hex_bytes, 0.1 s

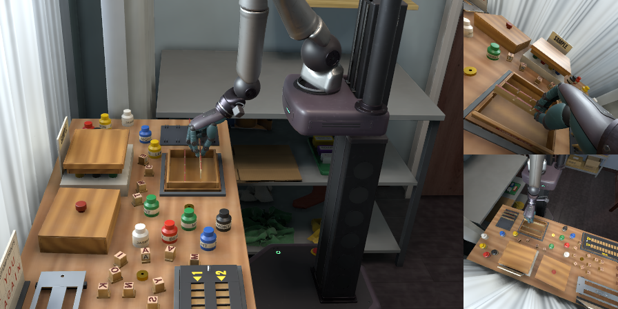R -51 825 1451, -7 100 -7, -100 -7 -6, 0, tips 15 41 124, 23 54 126, 7 54 125, -10 43 56, -21 39 53. Base. Camera 1693, 2 50 87, 100 -5 0

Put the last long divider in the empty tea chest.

7FF80980D800800800FFF800800800800800800800800800800800800800800800800800800
